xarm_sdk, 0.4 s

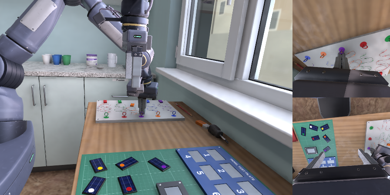R 441 68 187, 0 0 -100, 0 100 0, 110. L 520 269 21, 10 24 -97, -93 38 0, 1. Camera 358 -450 282, 23 94 -27, 97 -22 6
right.set_servo_cartesian([440.6, 67.7, 187.3, -179.9, -0.1, 180.0])
right.set_gripper_position(850)
left.set_servo_cartesian([520.3, 269.3, 21.0, 179.9, 15.1, -112.1])
left.set_gripper_position(10)

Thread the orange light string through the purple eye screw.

right.set_servo_cartesian([440.6, 67.5, 187.3, -179.9, 0.0, 180.0])
left.set_servo_cartesian([520.3, 269.4, 21.0, 179.9, 15.0, -112.1])
left.set_gripper_position(172)
